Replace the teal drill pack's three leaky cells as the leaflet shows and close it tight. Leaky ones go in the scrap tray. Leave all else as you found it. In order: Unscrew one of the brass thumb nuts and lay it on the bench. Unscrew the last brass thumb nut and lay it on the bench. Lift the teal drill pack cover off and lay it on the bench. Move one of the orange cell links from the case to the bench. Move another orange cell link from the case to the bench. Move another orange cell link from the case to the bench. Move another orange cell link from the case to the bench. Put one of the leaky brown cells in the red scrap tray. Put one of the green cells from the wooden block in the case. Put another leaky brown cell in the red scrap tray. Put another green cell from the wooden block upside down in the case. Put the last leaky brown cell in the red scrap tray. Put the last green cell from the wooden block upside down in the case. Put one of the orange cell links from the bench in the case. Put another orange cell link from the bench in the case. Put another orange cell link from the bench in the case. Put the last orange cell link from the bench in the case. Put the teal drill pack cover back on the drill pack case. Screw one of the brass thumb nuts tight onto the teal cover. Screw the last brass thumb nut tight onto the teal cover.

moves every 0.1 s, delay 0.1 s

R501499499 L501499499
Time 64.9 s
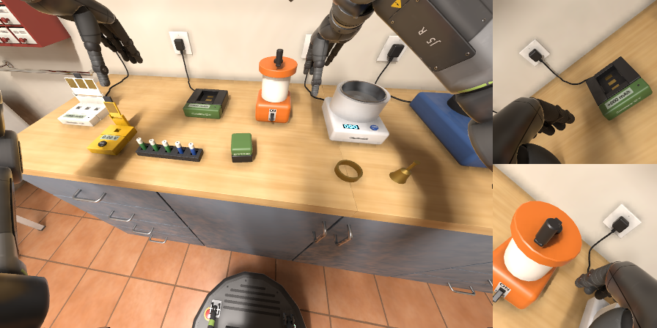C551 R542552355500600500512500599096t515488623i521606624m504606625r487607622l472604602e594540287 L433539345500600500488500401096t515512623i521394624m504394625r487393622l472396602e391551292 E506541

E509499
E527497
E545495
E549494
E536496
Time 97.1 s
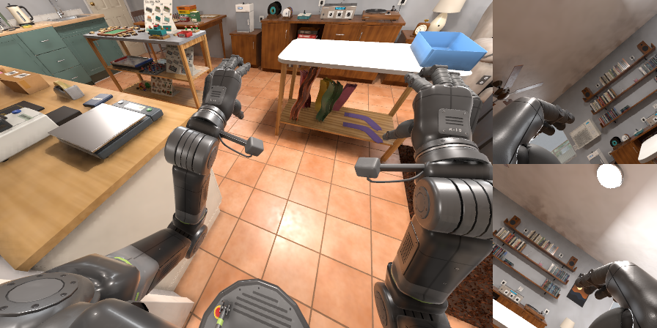C549 R577553324528547584515412544096t515488623i521606624m504606625r487607622l472604602e578623247 L496553351528547584485588455096t515512623i521394624m504394625r487393622l472396602e451623289 E518540

B538498510
B530499508
B521499505
B512499503
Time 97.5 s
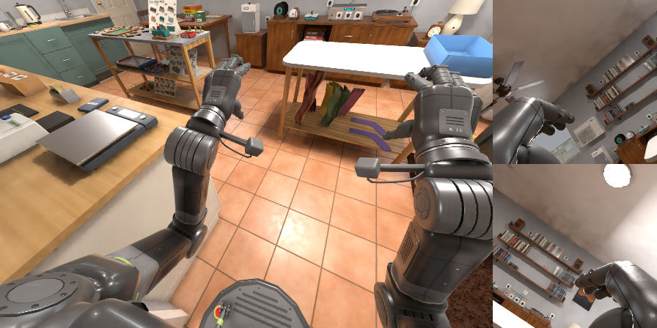C550 R577553324528547584515412544096t515488623i521606624m504606625r487607622l472604602e577623245 L496553350528547584485588455096t515512623i521394624m504394625r487393622l472396602e450623287 E518540

hold
hold
hold
hold
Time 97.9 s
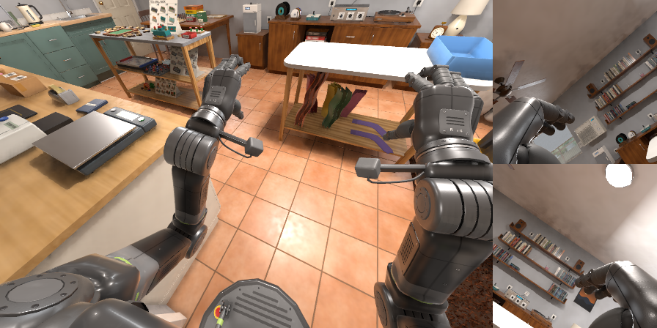C549 R577553324528547584515412544096t515488623i521606624m504606625r487607622l472604602e577623244 L496552350528547584485588456096t515512623i521394624m504394625r487393622l472396602e450623287 E518540

hold
R500499500 L500499500 B501500500
B506498502
B514494504
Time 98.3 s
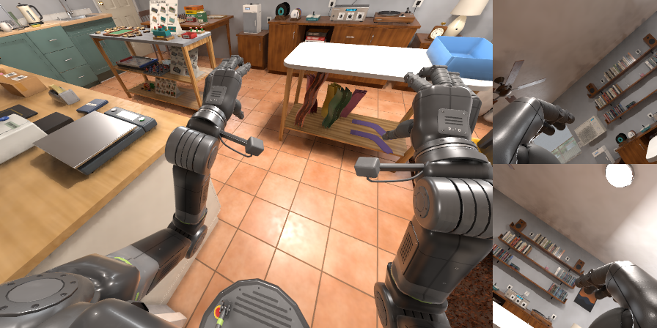C549 R577553324528547584515412544096t515488623i521606624m504606625r487607622l472604602e577623245 L496553351528547584485588455096t515512623i521394624m504394625r487393622l472396602e451623287 E518540

B523490507
B532487509
B541485512
B547482514
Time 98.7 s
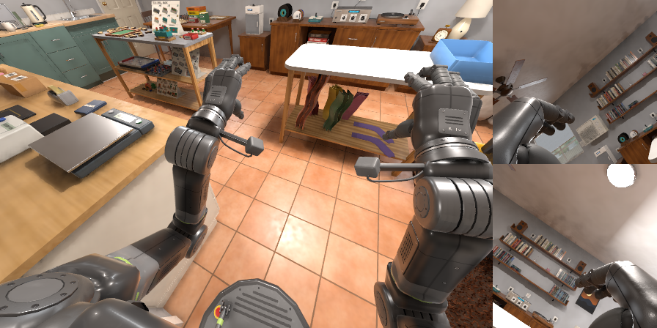C549 R577553324528546584515411544096t515488623i521606624m504606625r487607622l472604602e578623246 L496552351528547584485588456096t515512623i521394624m504394625r487393622l472396602e451623288 E518540

B553480516
B558477517
B563476518
B567475520
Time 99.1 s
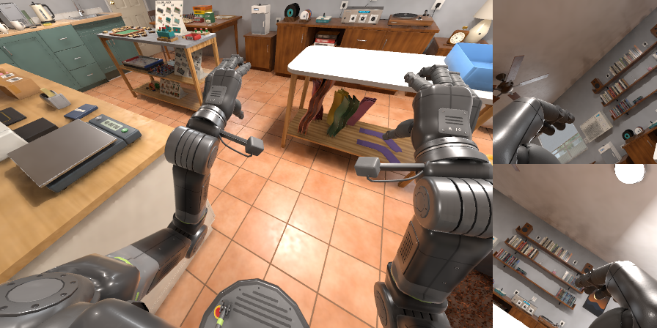C549 R577553324528547584515412544096t515488623i521606624m504606625r487607622l472604602e577623245 L496553351528547584485588455096t515512623i521394624m504394625r487393622l472396602e451623288 E518540

B570474521
B571473521
B569473520
B567474520
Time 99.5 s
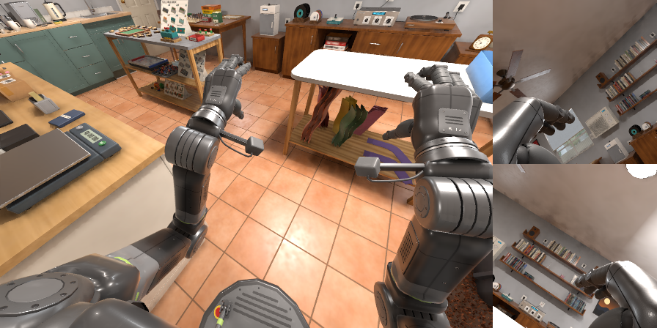C549 R577553324528547584515412544096t515488623i521606624m504606625r487607622l472604602e577623245 L496553351528547584485588455096t515512623i521394624m504394625r487393622l472396602e451623287 E518540

B565475520
B562477518
B558478517
B552480515
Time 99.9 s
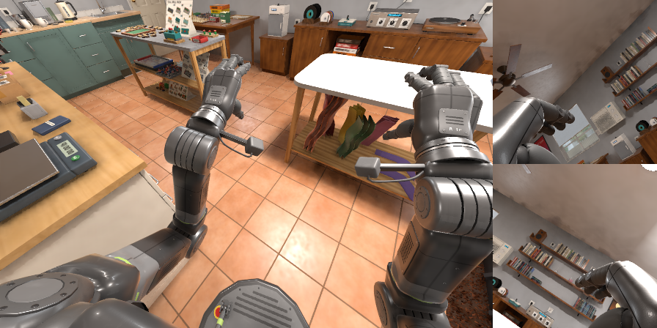C549 R577553324528547584515412544096t515488623i521606624m504606625r487607622l472604602e577623245 L496553351528547584485588455096t515512623i521394624m504394625r487393622l472396602e450623287 E518540

B546482514
B538486511
B529489509
B521492506
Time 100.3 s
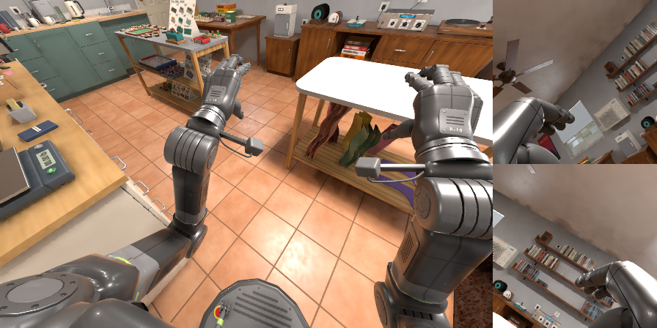C549 R577553324528547584515412544096t515488623i521606624m504606625r487607622l472604602e577623245 L496553350528547584485588455096t515512623i521394624m504394625r487393622l472396602e450623288 E518540

B512495504
B506498502
B506499503
B514499506
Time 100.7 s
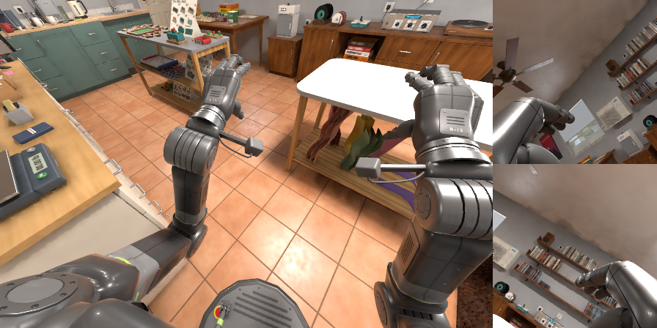C549 R577553324528547584515412544096t515488623i521606624m504606625r487607622l472604602e577623245 L496552350528547584485588456096t515512623i521394624m504394625r487393622l472396602e450623288 E518540

B523499510
B532499513
B540499517
B548498520
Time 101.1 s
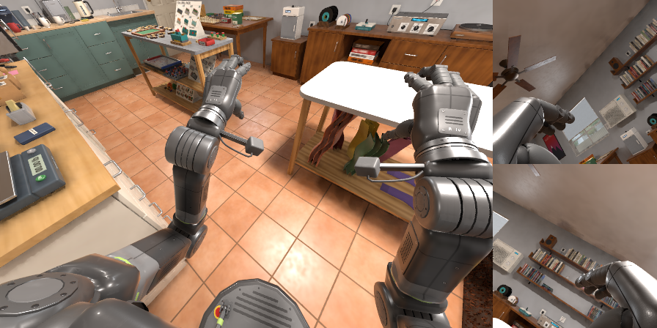C549 R577553324528547584515412544096t515488623i521606624m504606625r487607622l472604602e578623248 L496552351528547584485588456096t515512623i521394624m504394625r487393622l472396602e451623290 E518540

B553498523
B558498525
B563498528
B567498529
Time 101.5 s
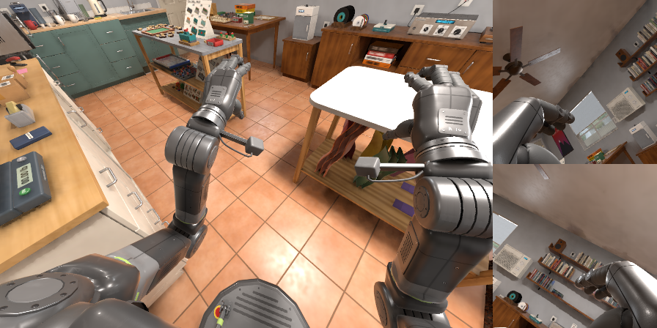C549 R577553324528547584515412544096t515488623i521606624m504606625r487607622l472604602e577623245 L496553351528547584485588455096t515512623i521394624m504394625r487393622l472396602e451623288 E518540

B569499530
B570499530
B570498531
B568498530
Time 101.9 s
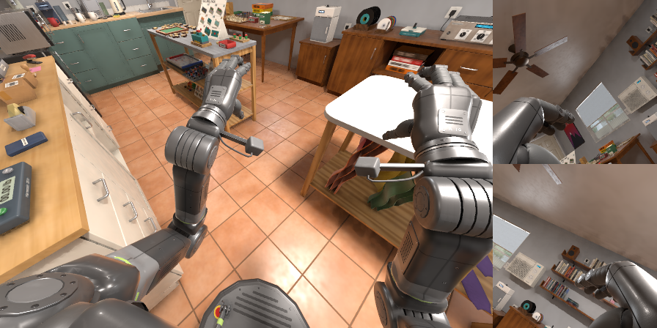C549 R577553324528547584515412544096t515488623i521606624m504606625r487607622l472604602e577623245 L496553351528547584485588455096t515512623i521394624m504394625r487393622l472396602e451623288 E518540

B566498529
B563498527
B558498525
B552499523
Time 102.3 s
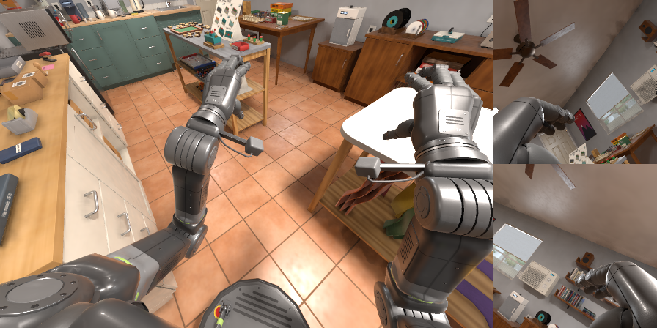C549 R577553324528547584515412544096t515488623i521606624m504606625r487607622l472604602e577623245 L496553351528547584485588455096t515512623i521394624m504394625r487393622l472396602e450623287 E518540

B546499520
B538499517
B531498513
B522499510
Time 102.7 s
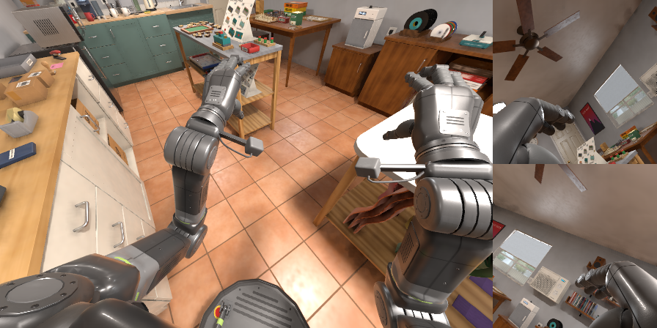C549 R577553324528547584515412544096t515488623i521606624m504606625r487607622l472604602e577623246 L496553350528547584485588455096t515512623i521394624m504394625r487393622l472396602e451623288 E518540

B513499506
B506500503
B506501501
B512504502
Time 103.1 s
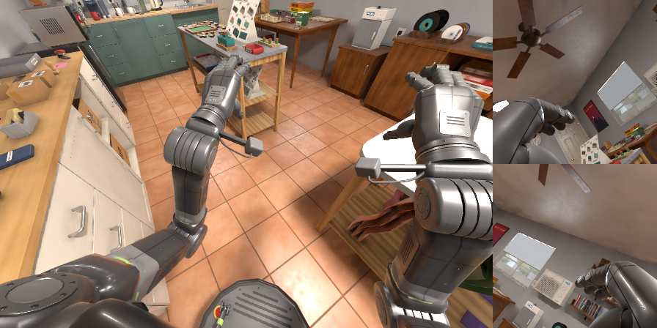C549 R577553324528547584515412544096t515488623i521606624m504606625r487607622l472604602e577623244 L496552350528547584485588455096t515512623i521394624m504394625r487393622l472396602e450623287 E518540

B522507505
B531510507
B539512508
B546514510
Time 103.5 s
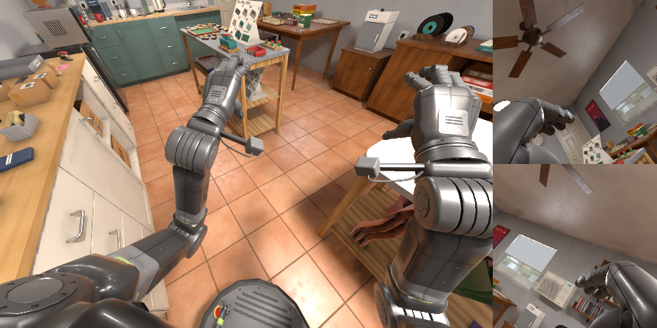C549 R577553324528546584515411544096t515488623i521606624m504606625r487607622l472604602e577623246 L496552351528547584485588456096t515512623i521394624m504394625r487393622l472396602e451623288 E518540

B551516511
B557518513
B563520514
B567522515
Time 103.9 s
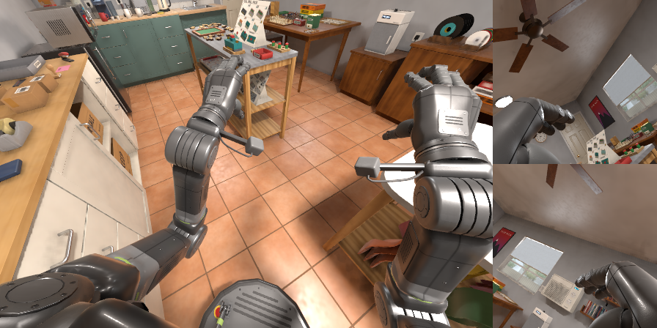C549 R577553324528547584515412544096t515488623i521606624m504606625r487607622l472604602e577623245 L496552351528547584485588456096t515512623i521394624m504394625r487393622l472396602e451623288 E518540

B568522515
B570523515
B570523516
B570522515
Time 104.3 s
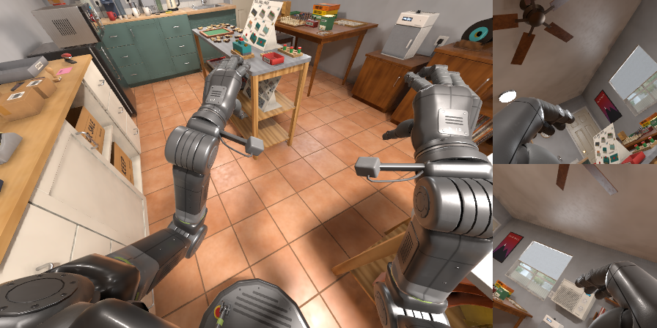C549 R577553324528547584515412544096t515488623i521606624m504606625r487607622l472604602e577623249 L496553351528547584485588455096t515512623i521394624m504394625r487393622l472396602e450623291 E518540

B569521515
B565521514
B560520514
B556518513
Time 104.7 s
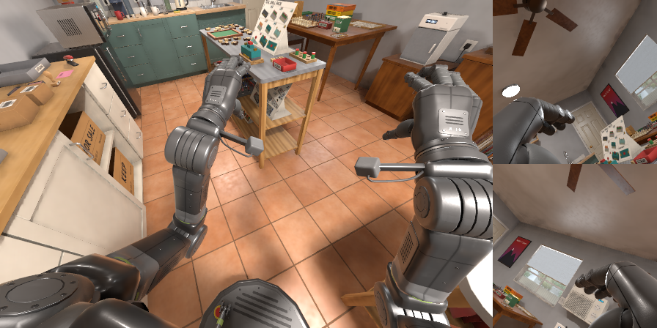C549 R577553324528547584515412544096t515488623i521606624m504606625r487607622l472604602e576623248 L496553351528547583485588455096t515512623i521394624m504394625r487393622l472396602e450623290 E518540

B550515511
B544514509
B536512508
B528509506
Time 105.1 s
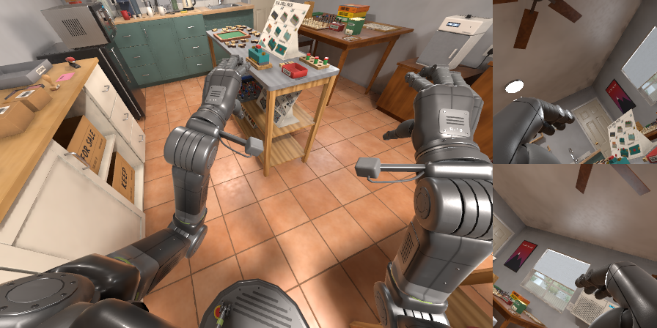C549 R577553324528547584515412544096t515488623i521606624m504606625r487607622l472604602e577623244 L496553350528547584485588455096t515512623i521394624m504394625r487393622l472396602e451623287 E518540

B521506505
B512503503
B505502501
B506504499
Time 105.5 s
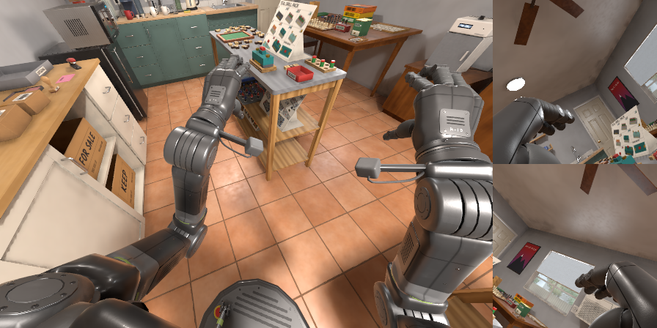C550 R577553324528547584515412544096t515488623i521606624m504606625r487607622l472604602e577623244 L496553350528547584485588455096t515512623i521394624m504394625r487393622l472396602e451623286 E518540

B513509497
B521515496
B529521495
B536526494
